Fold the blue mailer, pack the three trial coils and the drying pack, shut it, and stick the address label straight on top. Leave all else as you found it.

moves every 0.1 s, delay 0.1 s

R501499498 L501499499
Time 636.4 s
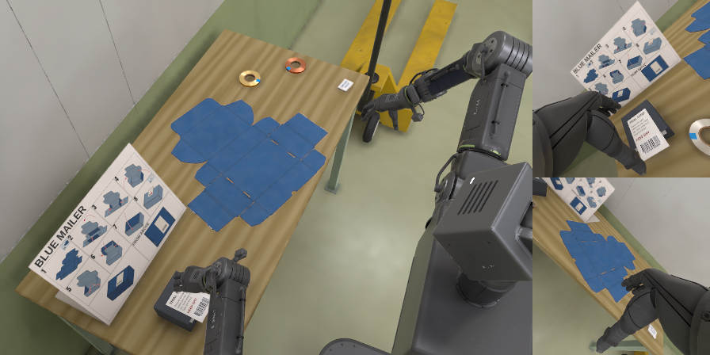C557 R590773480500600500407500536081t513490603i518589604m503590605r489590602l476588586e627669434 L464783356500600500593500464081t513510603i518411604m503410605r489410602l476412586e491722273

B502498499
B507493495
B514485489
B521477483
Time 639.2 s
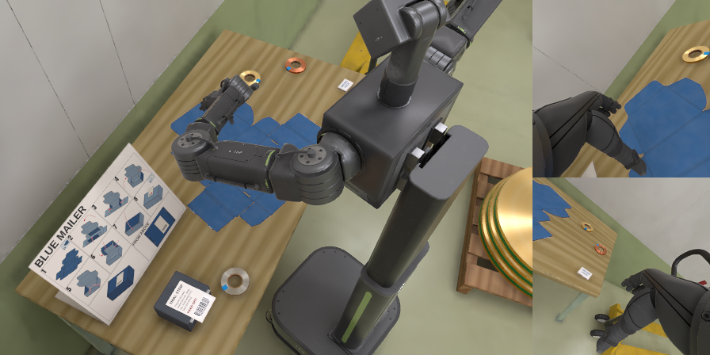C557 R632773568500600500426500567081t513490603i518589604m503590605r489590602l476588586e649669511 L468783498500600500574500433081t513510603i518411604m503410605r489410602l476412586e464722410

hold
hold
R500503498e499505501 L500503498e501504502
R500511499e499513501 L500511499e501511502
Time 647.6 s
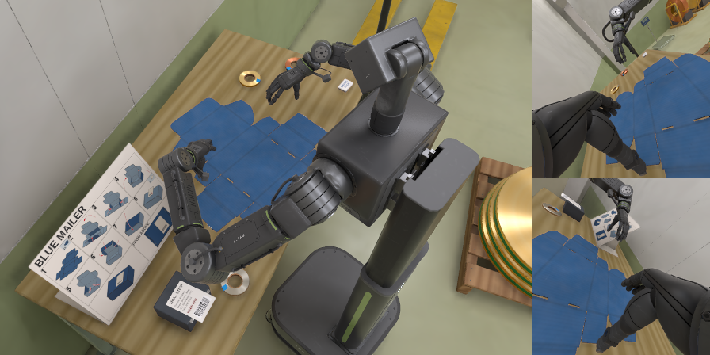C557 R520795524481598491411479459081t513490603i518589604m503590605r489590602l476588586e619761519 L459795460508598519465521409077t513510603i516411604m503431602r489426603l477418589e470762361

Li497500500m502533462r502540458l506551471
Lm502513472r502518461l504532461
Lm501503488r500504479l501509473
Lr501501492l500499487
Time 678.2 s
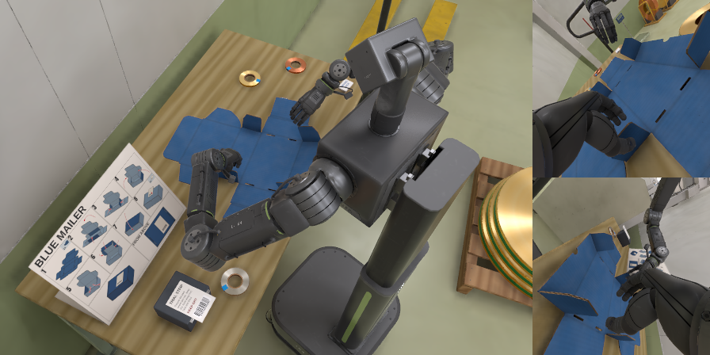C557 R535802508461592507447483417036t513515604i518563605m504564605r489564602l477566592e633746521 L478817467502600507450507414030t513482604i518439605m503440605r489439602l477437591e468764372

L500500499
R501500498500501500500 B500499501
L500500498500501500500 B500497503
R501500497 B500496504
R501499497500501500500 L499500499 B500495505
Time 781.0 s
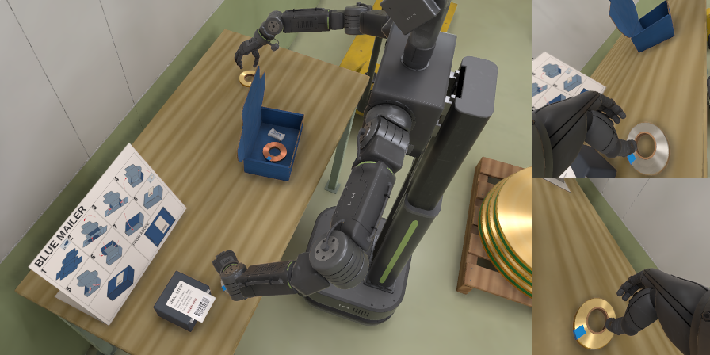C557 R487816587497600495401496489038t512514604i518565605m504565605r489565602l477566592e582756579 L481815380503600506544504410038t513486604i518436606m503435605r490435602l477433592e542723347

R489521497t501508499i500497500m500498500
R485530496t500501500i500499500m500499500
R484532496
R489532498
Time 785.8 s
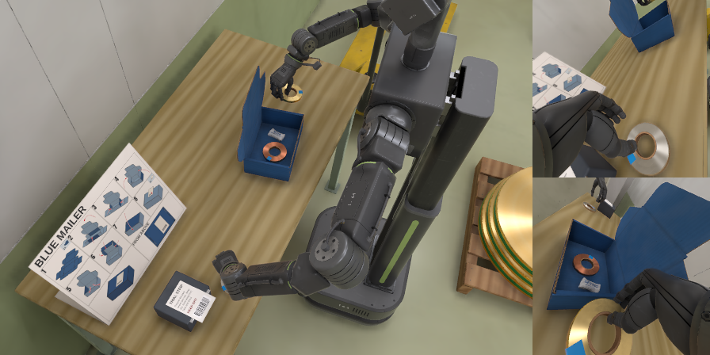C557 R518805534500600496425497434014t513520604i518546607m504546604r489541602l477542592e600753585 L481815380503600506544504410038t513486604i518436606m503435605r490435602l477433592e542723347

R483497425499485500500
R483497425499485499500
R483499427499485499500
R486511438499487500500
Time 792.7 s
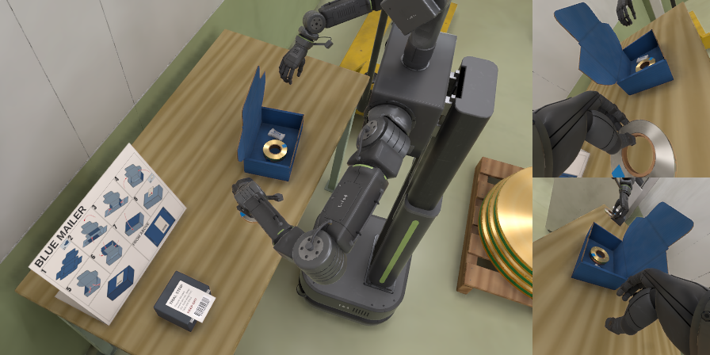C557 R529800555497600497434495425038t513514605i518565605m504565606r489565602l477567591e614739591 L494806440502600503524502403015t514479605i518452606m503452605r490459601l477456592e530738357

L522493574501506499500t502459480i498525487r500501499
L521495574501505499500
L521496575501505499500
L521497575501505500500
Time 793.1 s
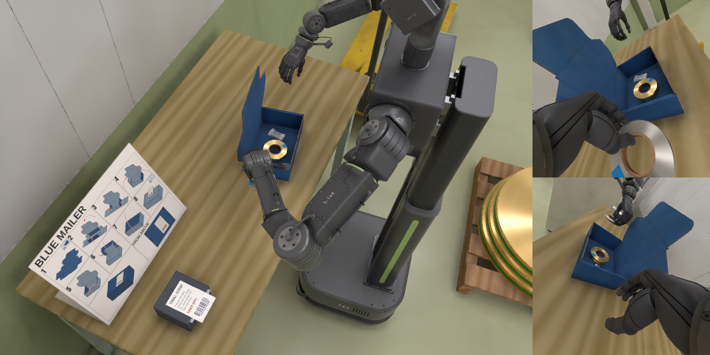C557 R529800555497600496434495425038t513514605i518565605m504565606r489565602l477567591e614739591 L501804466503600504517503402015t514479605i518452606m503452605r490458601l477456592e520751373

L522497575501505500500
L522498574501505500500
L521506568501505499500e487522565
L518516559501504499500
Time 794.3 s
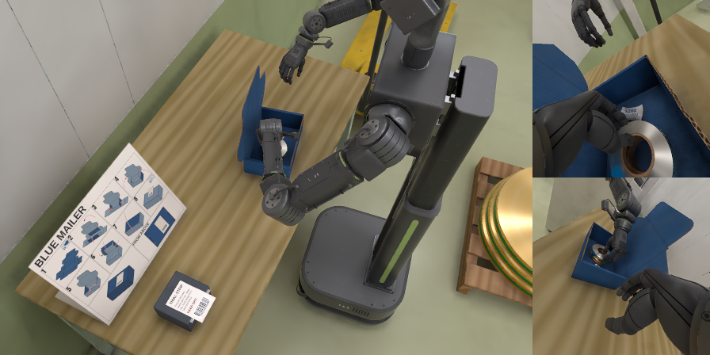C557 R529801555497600496434495425038t513514605i518565605m504565606r489565602l477567591e614739591 L511825505505600505508504400015t513479605i518452606m503452605r490457601l477456592e518771407

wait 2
L500500499t500478493i499514494m501506497r500501500
Lt501500500i500501500m500501500r500501500
L500499499t500501500i500499500m500499500r500499500l500499500
L501496499t500501500i500498500m500499500r500498500l500498500
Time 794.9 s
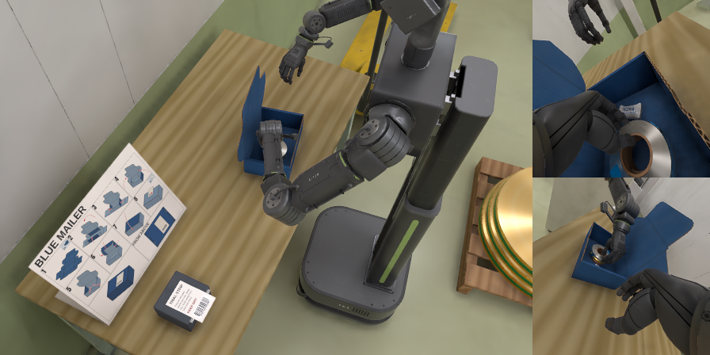C557 R529801555497600496434495425038t513514605i518565605m504565606r489565602l477567591e614739591 L511825505505600504508504400016t513480605i518452606m503451606r490457602l477456592e518771407

L501485498t500501500i500498500m500498500r500497500l500497500
L502472499t500501500i500497500m500497500r500497500l500496500
L502461498t500504499i500491499m500492499r500487500l500490500
L502457499t499507499i500486499m500487499r500483500l499483500
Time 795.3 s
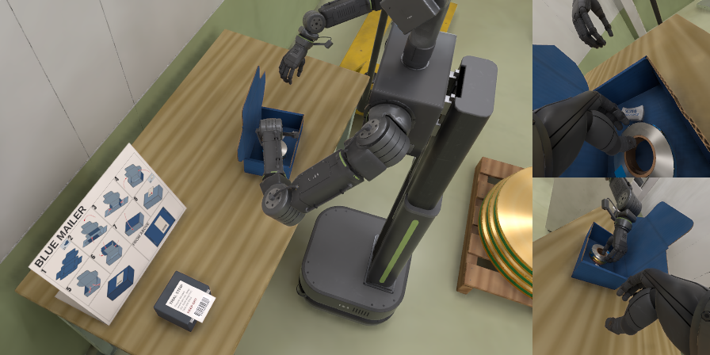C557 R529801555497600496434495425038t513514605i518565605m504565606r489565602l477567591e614739591 L512820505505600505508504400022t513482605i518448606m503448606r490453602l477453592e516769406

L502455498t499505500m500489500r500487500l499487501
L501457499t500502500r500491500l500490500
L501470499t500499500l500494499
L501484499l500496499
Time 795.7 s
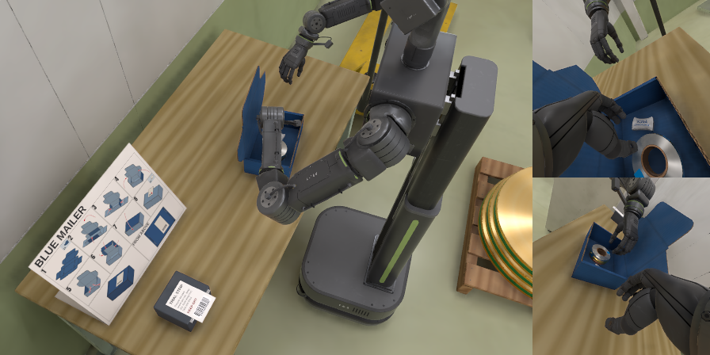C557 R529801555497600496434495425038t513514605i518565605m504565606r489565602l477567591e614739591 L512805505505600505508504400040t513488605i518435605m503436605r490437602l477437592e513764405

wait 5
L501500498
hold
hold
B497502502
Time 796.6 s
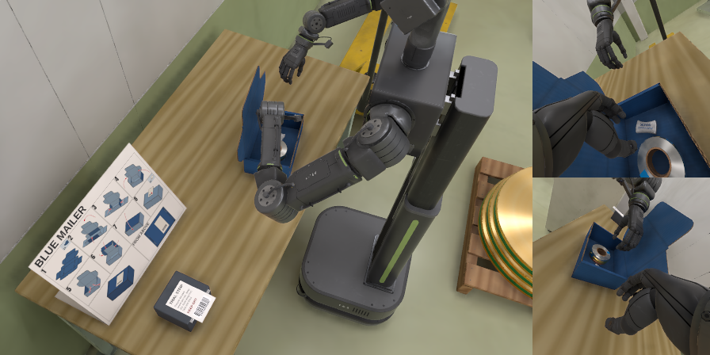C557 R529801555497600496434495425038t513514605i518565605m504565606r489565602l477567591e614739591 L512803505505600505508504400039t513486604i518435605m503436605r490435602l477434592e513764405

B487508507
R501499498 L501499497 B473516515
B460524522
B452529527
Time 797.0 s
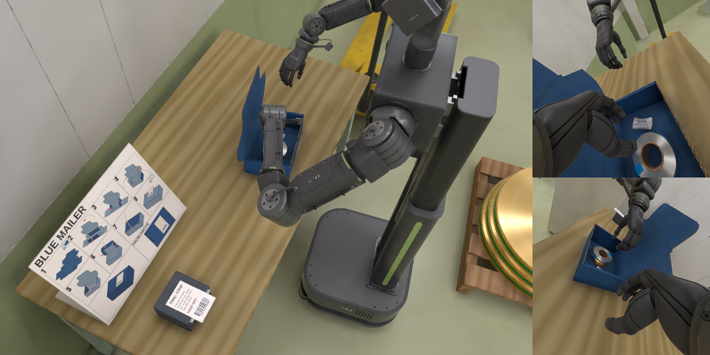C557 R531801548497600496436495423038t513514605i518565605m504565606r489565602l477567591e617739583 L515804497505600504510504401039t513486604i518435605m503436605r490435602l477434592e522764392

B449531529
B451529528
B458525524
B469518517
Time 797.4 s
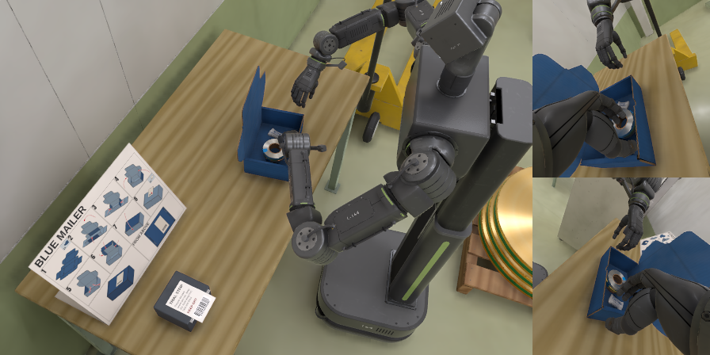C557 R541800522497600496443495418038t513514605i518565605m504565606r489565602l477567591e622739566 L530803470504600506518505402039t513486604i518435605m503436605r490435602l477434592e542764369

B483510510
hold
hold
hold
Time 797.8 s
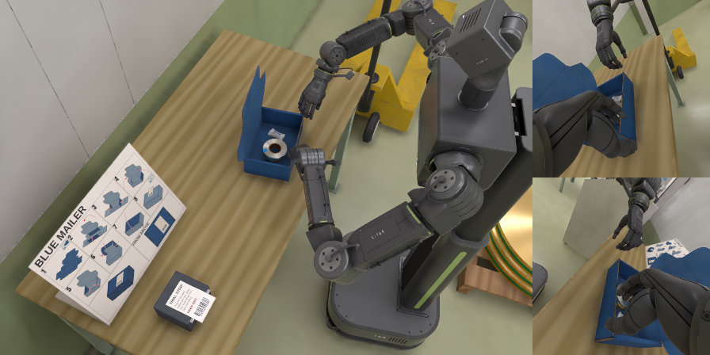C557 R544800515497600496445495417038t513514605i518565605m504565606r489565602l477567591e623740562 L534803462504600506521505402039t513486604i518435605m503436605r490435602l477434592e547764364

hold
hold
hold
hold
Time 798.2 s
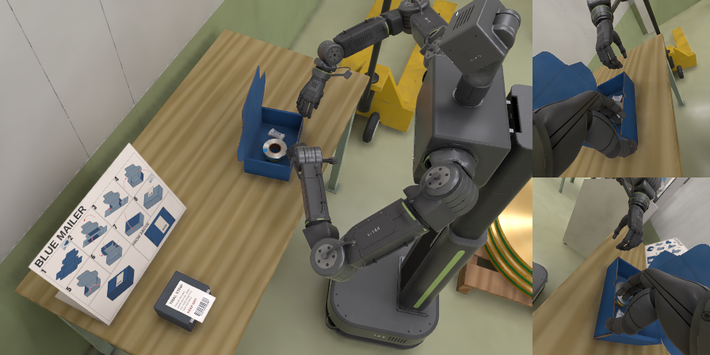C557 R544801516497600496445495417038t513514605i518565605m504565606r489565602l477567591e624739562 L534803463504600505521504402039t513486604i518435605m503436605r490435602l477434592e547764364

hold
hold
hold
hold
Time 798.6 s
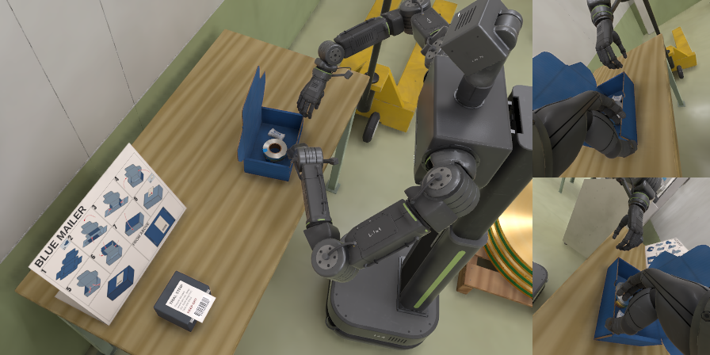C557 R544801516497600496445495417038t513514605i518565605m504565606r489565602l477567591e623739562 L534803463504600505521504402039t513486604i518435605m503436605r490435602l477434592e547764364

R499496498500502501500t500501500i500499500m500499500r500499500l500498500 L499499496501499500500m500499500r500499500l500499500
R487482493497512505500t500505500i500495500m500494500r500495500l500494500 L484498484503494502500t500506500i499494500m500494500r500493500l500494500
R474465488493523511500 L468496471505487504500t500511500i499489500m500489500r500489500l501492500
R464452483490531515500t500505500i500495500r500496500 L456495460507483506500l501493500
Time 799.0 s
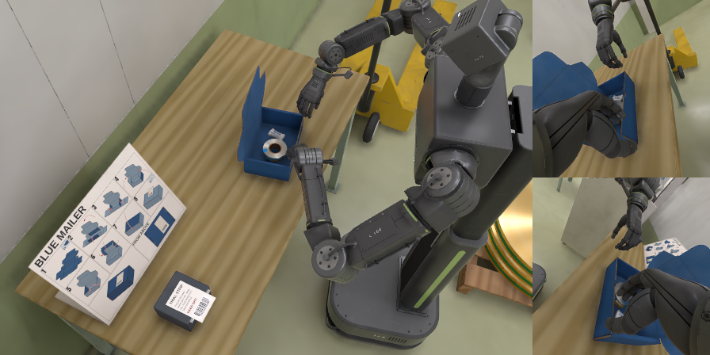C557 R541798515494600495439492421033t513516605i518562605m504561606r489562602l477563591e624738563 L531803461503600507524506403045t513489604i518432605m503432605r489431602l477430592e548763360

R462448480489534517500t500510498i500495499m500497499r500498500 L452495455508481506500i500495500
R461447479489535517500t499502500i500499500m500499500 L451495454508481507500t500502500l500498500
R461446479489535517500 L454495457507482506500l499498499
R459446479489535518500m500501500 L467496470505487505500
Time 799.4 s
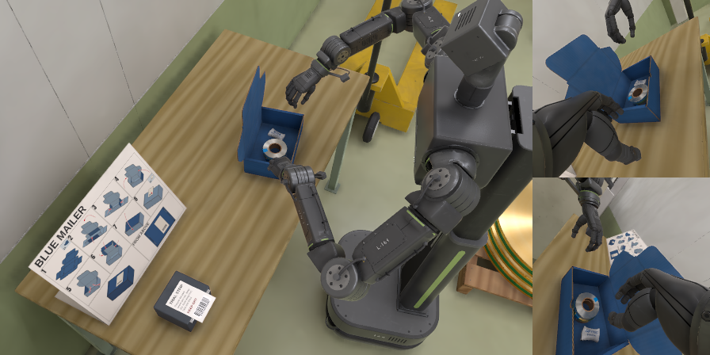C557 R528781509473596490417471452023t513523604i518558605m504558605r489559602l477561591e622740562 L514801446494599516544517412060t513497604i517424605m503425605r489424602l478424591e554761348

R457447481489535518500t500498500
R452452486490532516500
R448460493491527514500
R446474500494518509500
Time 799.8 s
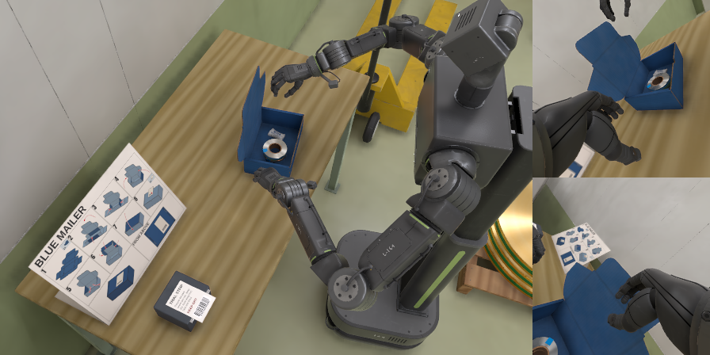C557 R514765503454589492413453486026t512520604i518559605m504559605r489559602l477561591e613753555 L508800441489598518550521416060t513497604i517424605m503425605r489424602l477425592e555760345

R448489505497510505500
R460505507
R475516506
R489515503
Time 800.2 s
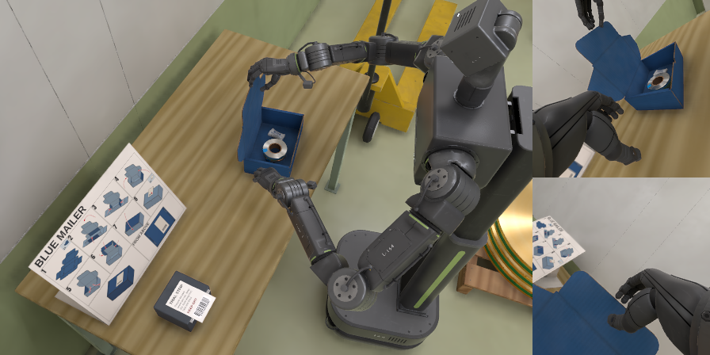C557 R496759504447584495415447503026t512520604i518559605m504559605r489559602l477561591e598761546 L508800441489598518550521416060t513497604i517424605m503425605r489424602l477425592e555761345

R497510501
hold
hold
hold
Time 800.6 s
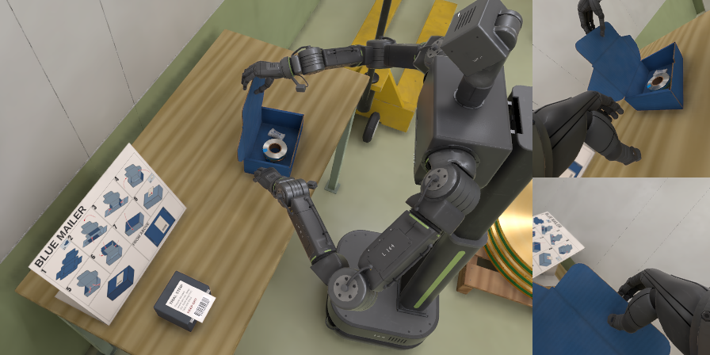C557 R493763505446584495416446503026t512520604i518559605m504559605r489559602l477561591e598763544 L508800441489598518550521416060t513497604i517424605m503425605r489424602l477425592e555761345

R501499500
R501499500
hold
R501498500 L501499500
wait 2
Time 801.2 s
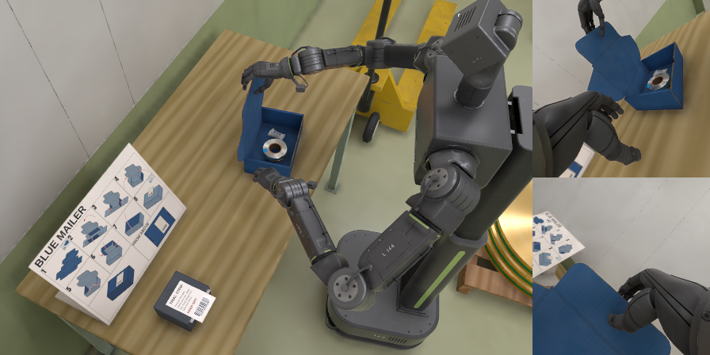C557 R493763505446584495416446503026t512520604i518559605m504559605r489559602l477561591e598763544 L508800441489598518550521416060t513497604i517424605m503425605r489424602l477425592e555761345

hold
Rt500503500i500497500m500497500r500497500l500497500
Rt500505500i500495500m500495500r500495500l500495500
Ri500494500r500495500l500495500
Rt500504500i500494500m500495500r500494500l500495500
Rt500504500i500494500m500495500r500494500l500495500
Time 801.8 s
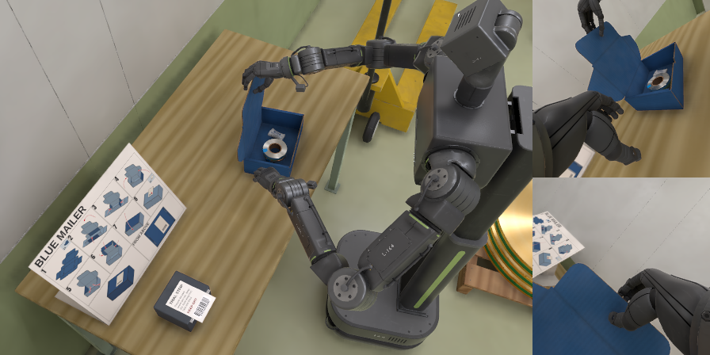C557 R493763505446584496416446503017t513524604i518553606m504554605r489554602l477556591e598763544 L508800441489598518550521416060t513497604i517424605m503425605r489424602l477425592e555761345

Rt500504500i500494500m500495500r500494500l500495500
Rt500504500i500494500m500495500r500494500l500495500
Rt500504500i500494500m500495500r500494500l500495500
Rt500499500i500499499m500495500r500494500l500495500
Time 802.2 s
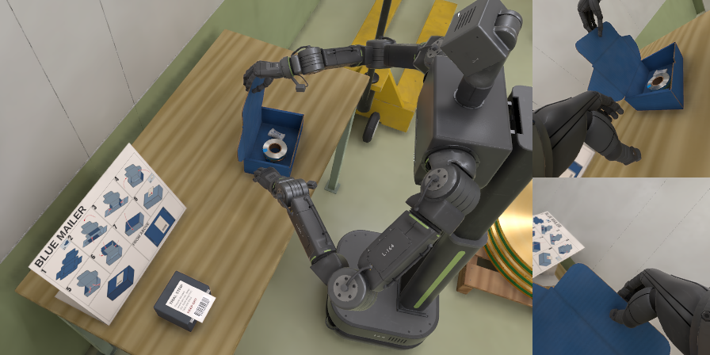C557 R493763505446584496416446503007t513528605i518547606m504548605r489547603l476550591e598762544 L508800441489598518550521416060t513497604i517424605m503425605r489424602l477425592e555761345

Rm500495500l500495500
R501500500t500508498i499493498m500499499r500495500l500494500
Rt501518494i499488497m500498498
Rt503526489i499484494m500497497l501497500
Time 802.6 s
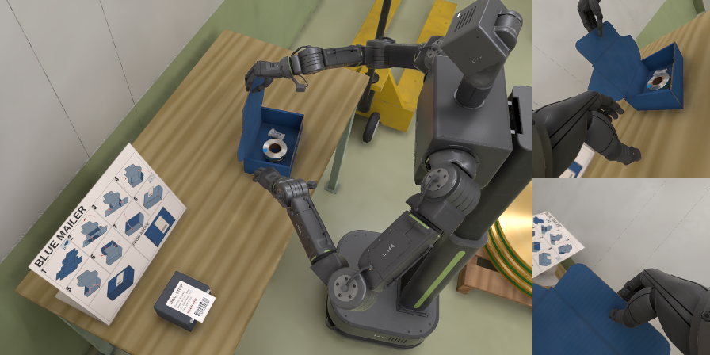C557 R493763505446584495416446503004t513528604i518546606m504544605r489541603l476543592e598762544 L508800441489598518550521416060t513497604i517424605m503425605r489424602l477425592e555761345

Rt503526488i498482492m500496498
R501500500t503526488i498482492
R502501500i498484493l500499500
R502503499501499503500
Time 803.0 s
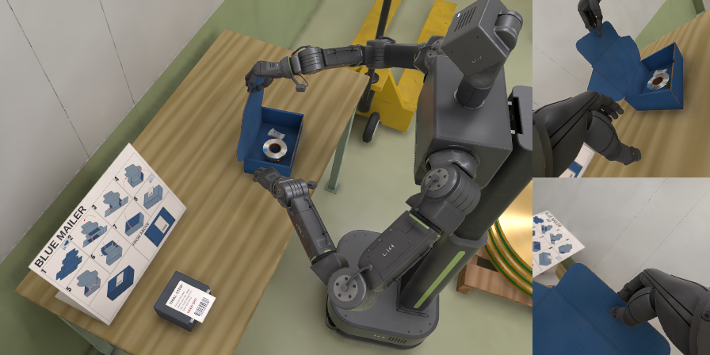C557 R493763505447584495415447503000t514531604i519544606m504541603r489539603l477541592e598762544 L508800441489598518550521416060t513497604i517424605m503425605r489424602l477425592e555761345

R501506499502499506500
R499509500503499510500
R497513500503500513500
R497517500503500515500t502523489i498482492m500497498
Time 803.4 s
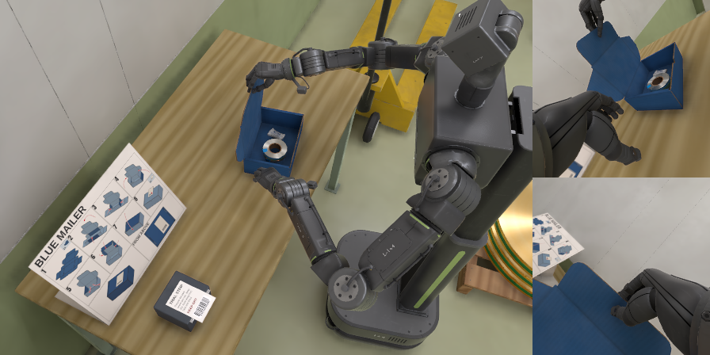C557 R493764505441581497419441501000t514532604i518545606m504542603r489539603l477540592e601765543 L508800441489598518550521416060t513497604i517424605m503425605r489424602l477425592e555761346

R498521500504500516500t501522490m500496498r501496498
R499524500504500516500t501520491i498481491m501495497l501499499
R501526499504500517500
R502527499504500516500
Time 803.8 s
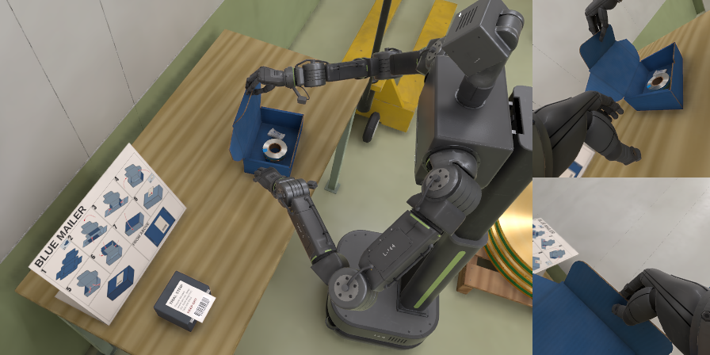C557 R492769506427568500432427499000t514535603i518545606m504543604r489540603l477540591e607775536 L508800441489598518550521416060t513497604i517424605m503425605r489424602l477425592e555761346

R503526498503500512500
R503522499502500507500
R502516499
hold
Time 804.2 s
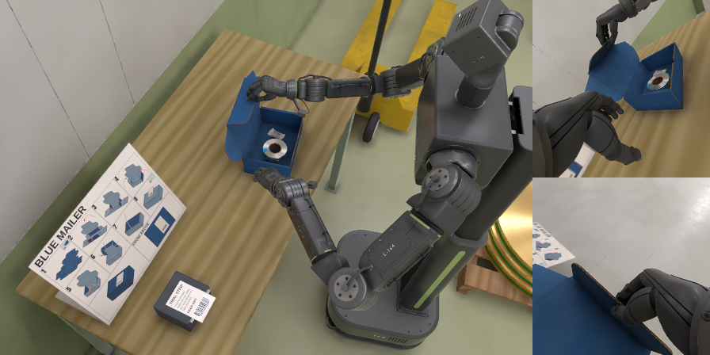C557 R493775505418557502443418496000t513532604i518544606m504543604r489540603l478540591e612783527 L508800441489598518550521416060t513497604i517424605m503425605r489424602l477425592e555761346

hold
hold
hold
hold
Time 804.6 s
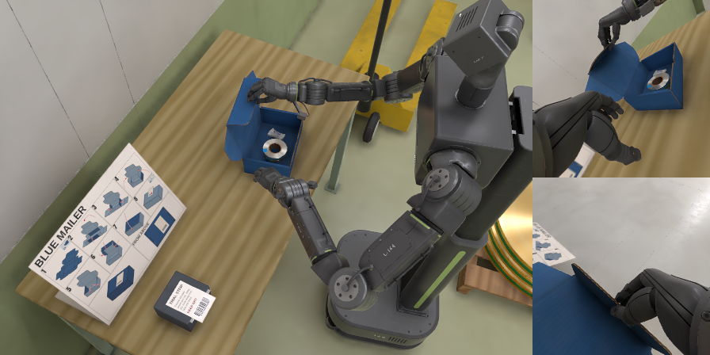C557 R493776505417556502444417495000t513532604i518544606m504544604r489541603l478540591e613783526 L508800441489598518550521416060t513497604i517424605m503425605r489424602l477425592e555761346

R505514500499500496500t500511496i499491497m500497499r501497499 Lt500505500i500494500m500494500r500494500l500494498
R509522501499500494500t500501500i500499500m500499500r500499500 Lt500511500i500490500m500489500r500491500l499490496
R511529501498500492500t500499500i500500499m500501500r500501500l500501500 L501499501t500515497i500485497m500484498r500487499l499486493
R510529502498500491500t500500499i500502500r501500499l500502500 Lt500517494i500484494m500483495r500484496l499485491
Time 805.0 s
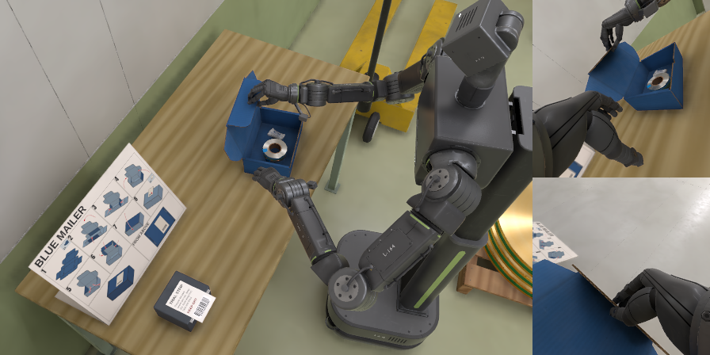C557 R495780505419559502441419496010t514526605i518548607m505549606r487546605l478540591e615784526 L508800441489598518550521416081t513508604i518413605m503414605r489415602l477416588e555761346

R508527502497500490500t500503498i500500499m500498498r501497498l500503500e504493512 L501498501t500516491i500481489m500486493r500481492l500485489
R506524502497500489500t500505498i500504500m500498498r502495497l500504500 Lt498516489i500482487m500484489r500483490l498486488
R505517501497500490500t499497499i500512500m500507500r501505498l499512501 Lt500513490i500485488m500489492r500485490l498488488
R506510500497500490500t499489501i500516500m500514501r500519498l499517501 Lm500490493r500492494l498492491
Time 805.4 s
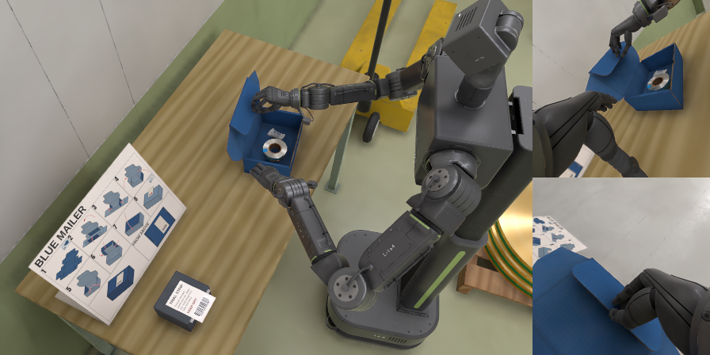C557 R497789506426568500432426498010t514527604i518549607m505550604r489548604l477545591e616781530 L508800441489598518550521416081t512527593i517394594m503395595r489394592l476399575e555760346

R513498498497500490500t499483501i500517499m499514501r502523496l499521501 Lt501504496r500495496
R521486496497500489500t500481501i500519499m499516501r502522496l500522500 L501499499l499498497
R526477495497500488500t500481500i500519499m499522500r502520498l499519499
R526471495497500488500t500482499i500519499m499524500r500514501l500515497 L501498500
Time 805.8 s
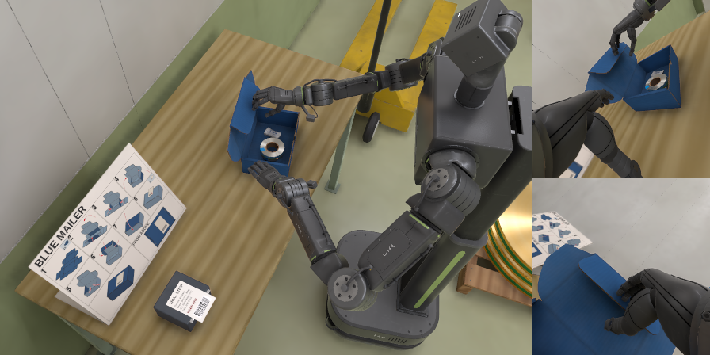C557 R502787505434575499425434500047t513508605i518569606m504566605r490572600l476570592e617778535 L508800441489598518550521416081t513531589i517390590m503390591r489389588l475396571e555760345

R522468495497500488500t500482498i500517498m499529497r499515502l501513494
R520468500498499488500t500482494i500516495m499527492r499515498l501516491 L499499500500499500500
R520473520500496487500t501483492i500516492m500518491r500514495l500517488 L495502501500496500500
R523480543502493485500t501484490i500514491m500511491r500517490l498517486 L489505502500492500500
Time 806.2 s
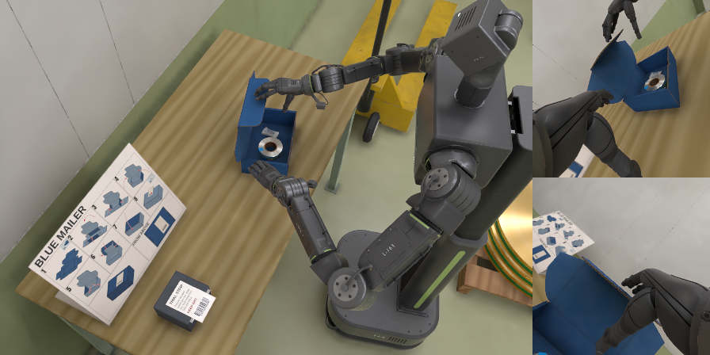C557 R510776505447584496415447501081t513483600i518592603m503603599r490595599l477591583e616766547 L507800441489598518552521417081t513531589i517390590m503390591r489389588l475396572e555761346

R526486562504491484500t497486489i500517488m501508491r500516489l497514486 L486507503500490500500
R526490569504490483500t497491492i500513490m500506494 L484507504500489500500
R521499570504490484500i500510491r500506495 L483507503500489500500
R515511568503490486500t501498498i500506494r500502498l499503496 L482507502500489501500
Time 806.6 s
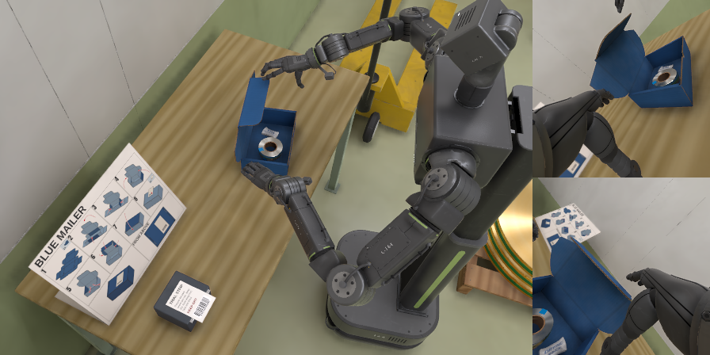C557 R519774527464593495407464488081t511470590i518607594m503611591r490610588l475603573e625740562 L502802442487598517561521424081t513531589i517390590m503390591r489389588l475396571e555764350

R506526565502491489500t502499499i500505494 L482508502500490501500
R500537560502491492500i500504495 L482507504500491501500
R495545555501492494500i500504495 L483506505500493500500
R492547549502492495500i501503496 L483504506500495500500
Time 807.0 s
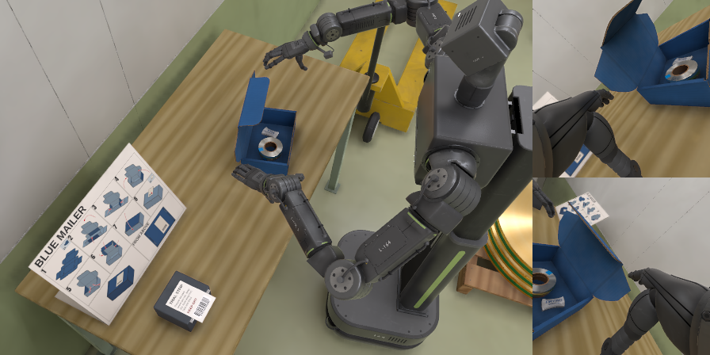C557 R520783546475597494406474479081t513469589i517610592m503611591r490611588l475603572e626734564 L496805443486598515569521430081t513531589i517390590m503390591r489389588l474396571e554766354

R490546537501494496500i501502496 L483503507
R487543523501496497500 L483503507
R485540510 L483502508500499501500
R484536503i500499500 L484502507
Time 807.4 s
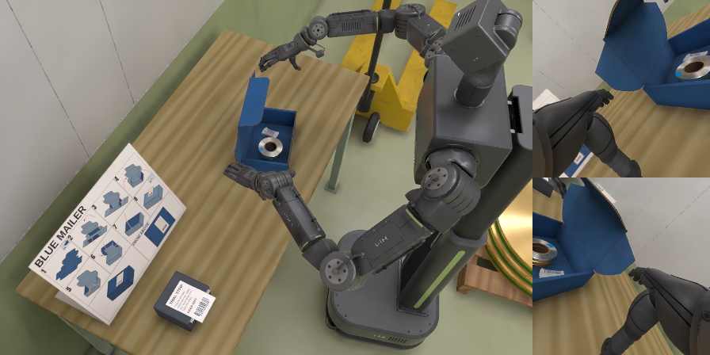C557 R515800560480598493406479472081t513469589i518612589m503611591r490611588l475603572e617746559 L489806446485598514571521433081t513531589i517390590m503390591r489389588l474396571e551767360

R489524500 L489501505
L495500502500500500500
hold
R501499498
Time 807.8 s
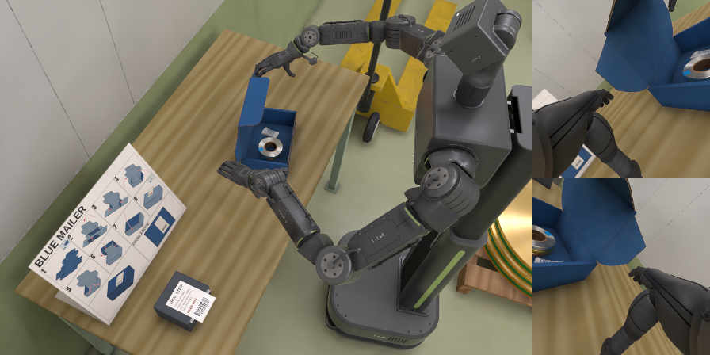C557 R512807560480598494406479472081t513469589i518610590m503611591r490611588l474604572e613751556 L486807448485598514571521433081t513531589i517390590m503390591r489389588l474396571e550767363

hold
hold
hold
hold
R501499498 L500499498
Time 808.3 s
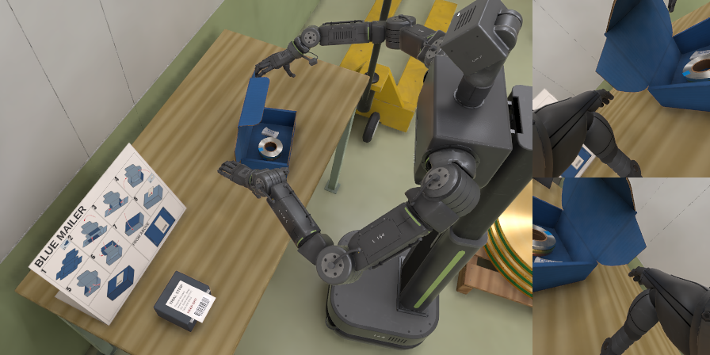C557 R512807560480598494406479472081t513469589i518610590m503611591r490611588l474604571e613751556 L486807448485598514571521433081t513531589i517390590m503390591r489389588l474396571e550767363

hold
hold
hold
hold
R487499499501495500500 L504500501500498500500
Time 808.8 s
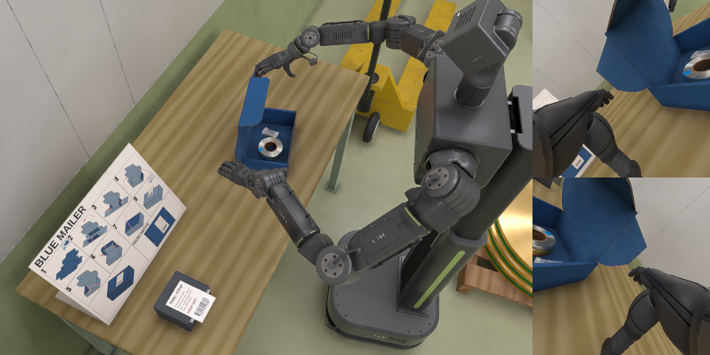C557 R512807560480598494406479472081t513469589i518610590m503611591r490611588l474604571e613751556 L486807448485598514571521433081t513531589i517390590m503390591r489389588l474396571e550766363

R476498497501491500500 L508500503500495500500
R476499492 L511501505500494500500
R487499488500495500500 L510501506500494500500
R499499486 L510500507500496500500
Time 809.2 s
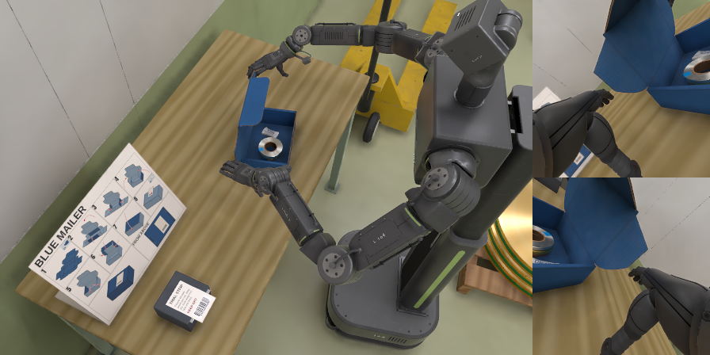C557 R505807558481598493409479465081t513469589i518610590m503611591r490611588l474604571e605754553 L488807449484598513575520437081t513531589i517390590m503390591r489389588l474396571e552769364

R506499486 L511499508500497501500e501504506
R512499488500502500500 L514498505500497501500
R516500490500505500500 L518500503500495500500
R520501489501510500500 L523501502500490500500
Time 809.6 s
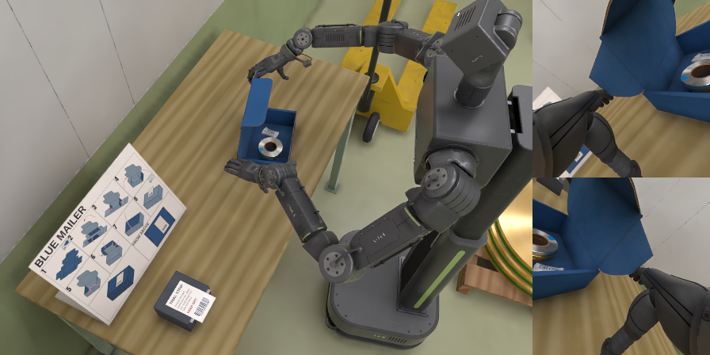C557 R508807555481598493408479466081t513469589i516610590m503611591r490611588l474604571e607754554 L491807452483598513577521440081t513531589i516391590m503390591r489389588l474396571e552770365

R522502486501515500500 L526502505500485500500i503499500
R523502481500518500500i503500499 L528502508500482500500
R522502478500518500500i504500499e521488508 L526502511500481500500i504499500
R515501482500513501500i505500500e514493505 L519501509500487500500
